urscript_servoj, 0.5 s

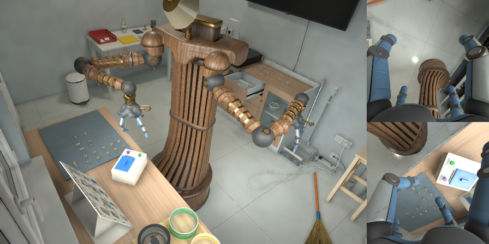R joints 43 88 -92 137 87 -90 103, 449 -99 240, 0 0 -100, 99 -15 0, 69, tips 0 -44 179, 146 0 157, 0 44 179, -146 0 157. L joints 62 76 86 115 -79 -99 53, -153 714 211, 0 -1 -100, 66 75 0, 195, tips 0 110 179, 110 0 179, 0 -110 179, -110 0 179. Torso joints 342. Base. Camera 1322 837 1279, -66 -42 -62, -58 82 6
servoj([0.7522, 1.5334, -1.5989, 2.3974, 1.5196, -1.5787, 1.7938]) # right
rq_move(165) # right
set_thumb([0.000, -0.044, 0.179]) # right
set_index([0.146, 0.000, 0.157]) # right
set_middle([0.000, 0.044, 0.179]) # right
set_ring([-0.146, 0.000, 0.157]) # right
servoj([1.0789, 1.3306, 1.5058, 2.0150, -1.3827, -1.7340, 0.9203]) # left
rq_move(0) # left
set_thumb([0.000, 0.110, 0.179]) # left
set_index([0.110, 0.000, 0.179]) # left
set_middle([0.000, -0.110, 0.179]) # left
set_ring([-0.110, 0.000, 0.179]) # left
set_torso([0.342])
set_base([0.000, 0.000, 0.0000])

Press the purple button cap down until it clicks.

halt
